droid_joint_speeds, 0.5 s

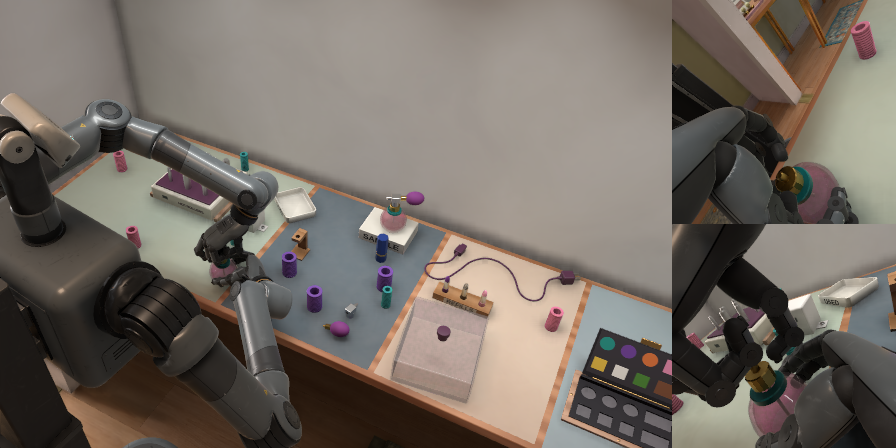R joints 6 39 -43 113 66 -25 36, 451 23 31, -22 86 -46, 97 24 -1, 62, tips 17 8 123, 27 85 125, 6 87 125, -14 43 56. L joints 84 28 -91 88 115 -97 -133, 447 25 75, 1 1 -100, 88 -47 0, 18, tips 17 -22 108, 26 -70 109, 6 -43 71, -13 -41 62. Torso joints 666. Base. Camera -326 -801 1230, 61 40 -68, 56 -83 3

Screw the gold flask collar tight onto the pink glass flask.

[0.00, 0.00, 0.00, -0.01, 0.01, 0.01, -0.01, 0.51, 0.000, 0.000, 0.000, 0.000, 0.000, 0.000, 0.000, 0.000, 0.000, 0.000, 0.000, 0.000, -0.15, 0.49, 0.09, 0.23, 0.32, 0.85, 1.29, 0.83, 0.000, 0.000, 0.000, 0.000, 0.000, 0.000, 0.000, 0.000, 0.002, 0.001, 0.001, 0.004, 0.002, 0.000, 0.000, 0.000]
